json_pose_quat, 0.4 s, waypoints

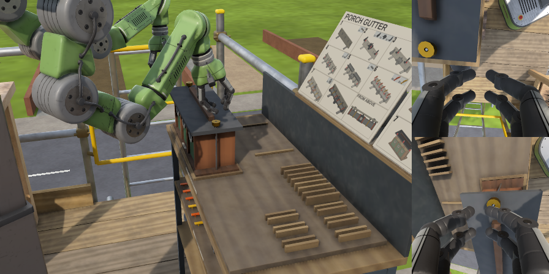R 500 -200 245, 32 -6 -94, -74 60 -29, 14, tips 19 -15 146, 18 14 147, -18 15 146, -18 -15 147. L 642 221 224, -3 -5 -100, -88 47 1, 14, tips 18 15 147, 18 -15 146, -18 -15 146, -18 14 147. Base. Camera -339 -980 685, 64 64 -43, 70 -72 -2
{"right": {"position": [0.500, -0.200, 0.245], "rotation": [0.134, -0.436, 0.884, -0.100], "gripper": 0.014, "thumb": [0.019, -0.015, 0.146], "index": [0.018, 0.014, 0.147], "middle": [-0.018, 0.015, 0.146], "ring": [-0.018, -0.015, 0.147]}, "left": {"position": [0.642, 0.221, 0.224], "rotation": [0.027, 0.513, -0.858, 0.012], "gripper": 0.014, "thumb": [0.018, 0.015, 0.147], "index": [0.018, -0.015, 0.146], "middle": [-0.018, -0.015, 0.146], "ring": [-0.018, 0.014, 0.147]}, "base": [0.000, 0.000, 0.000]}

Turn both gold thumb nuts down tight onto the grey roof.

{"right": {"position": [0.499, -0.198, 0.243], "rotation": [0.094, -0.687, 0.714, -0.103], "thumb": [0.019, -0.015, 0.147], "index": [0.018, 0.015, 0.147], "middle": [-0.018, 0.015, 0.147]}, "left": {"position": [0.686, 0.154, 0.226], "rotation": [0.009, 0.753, -0.658, 0.005], "thumb": [0.018, 0.014, 0.146], "index": [0.018, -0.015, 0.147], "middle": [-0.018, -0.015, 0.147], "ring": [-0.018, 0.015, 0.147]}}
